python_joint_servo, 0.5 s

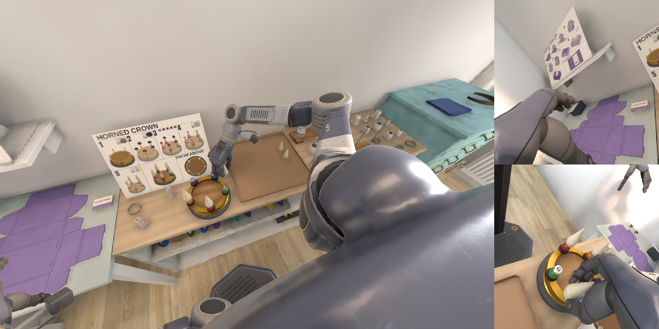R joints 49 84 -107 71 129 -71 -94, 476 -213 138, 0 0 -100, -25 97 0, 20, tips 15 29 124, 24 64 125, 6 63 125, -10 43 56, -22 41 51. L joints -81 29 127 141 22 -66 -44, 400 328 264, 54 17 -83, -79 -24 -57, 96, tips 15 12 123, 21 -106 124, 4 -106 125, -13 -107 122, -28 -104 102. Torso joints 622. Base. Head -37 52. Camera 94 -47 697, 50 -37 -79, -60 -80 0
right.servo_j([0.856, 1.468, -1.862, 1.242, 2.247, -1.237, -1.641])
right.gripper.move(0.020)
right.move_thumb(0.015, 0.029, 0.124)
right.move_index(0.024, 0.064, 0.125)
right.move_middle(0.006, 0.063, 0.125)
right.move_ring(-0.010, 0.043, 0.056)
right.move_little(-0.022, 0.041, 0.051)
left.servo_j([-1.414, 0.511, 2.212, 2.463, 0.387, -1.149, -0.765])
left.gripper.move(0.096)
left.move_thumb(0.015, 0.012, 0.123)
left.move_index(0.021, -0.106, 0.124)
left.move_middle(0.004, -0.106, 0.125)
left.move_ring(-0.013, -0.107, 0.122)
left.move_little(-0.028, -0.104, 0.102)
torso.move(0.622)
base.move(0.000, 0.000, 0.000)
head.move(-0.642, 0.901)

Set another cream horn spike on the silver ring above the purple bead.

right.servo_j([0.496, 1.447, -1.797, 0.914, 2.251, -1.465, -1.860])
right.gripper.move(0.005)
right.move_thumb(0.017, 0.044, 0.120)
right.move_index(0.023, 0.056, 0.123)
right.move_middle(0.006, 0.056, 0.122)
right.move_little(-0.021, 0.041, 0.051)
left.servo_j([-1.412, 0.509, 2.211, 2.464, 0.387, -1.151, -0.763])
